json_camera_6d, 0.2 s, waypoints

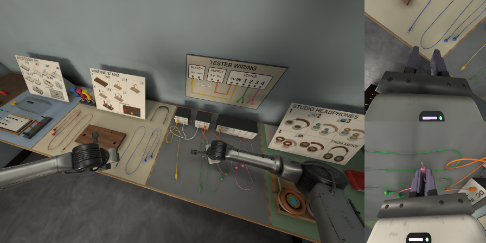R 153 196 701, -4 39 92, -14 -92 38, 8. L -322 169 563, -7 31 95, 97 -22 14, 30. Base. Head 0 54. Camera 736, 0 -58 -81
{"right": {"position": [0.153, 0.196, 0.701], "rotation": [-0.989, 0.117, -0.093, -0.144, -0.915, 0.377], "gripper": 0.008}, "left": {"position": [-0.322, 0.169, 0.563], "rotation": [-0.248, -0.927, 0.282, 0.966, -0.216, 0.141], "gripper": 0.030}, "base": [0.000, 0.000, 0.000], "head": [-0.001, 0.950]}

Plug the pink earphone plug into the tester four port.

{"right": {"position": [0.149, 0.177, 0.708], "rotation": [-0.980, -0.200, 0.020, 0.195, -0.920, 0.340], "gripper": 0.000}, "left": {"position": [-0.322, 0.169, 0.563], "rotation": [-0.248, -0.927, 0.282, 0.966, -0.216, 0.140], "gripper": 0.030}, "base": [0.000, 0.000, 0.000], "head": [-0.001, 0.950]}
